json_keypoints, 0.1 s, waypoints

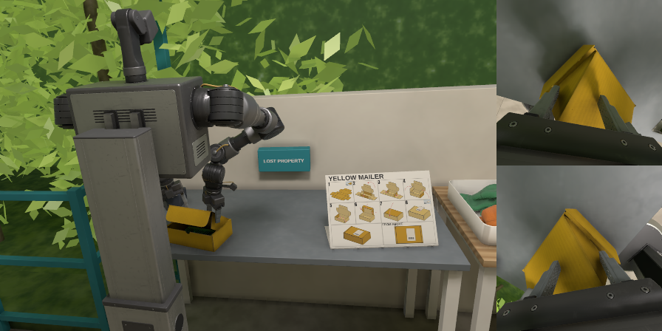R 394 -57 914, 18 18 -97, -70 -67 -25, 71. L 431 120 915, 9 -23 -97, 37 -89 25, 70. Base. Camera -974 -597 1624, 91 25 -33, 24 -97 -8
{"right": {"points": [372.5, -78.1, 1030.5, 425.5, -26.4, 925.7, 361.7, -86.9, 902.9]}, "left": {"points": [420.1, 148.4, 1031.1, 448.1, 80.0, 926.4, 414.7, 160.8, 903.6]}, "base": [0.0, 0.0, 0.000]}

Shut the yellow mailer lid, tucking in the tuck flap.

{"right": {"points": [371.9, -77.1, 1030.1, 424.6, -25.7, 925.1, 361.0, -86.1, 902.7]}, "left": {"points": [419.2, 149.0, 1030.3, 447.1, 79.7, 926.1, 414.1, 160.4, 902.7]}}
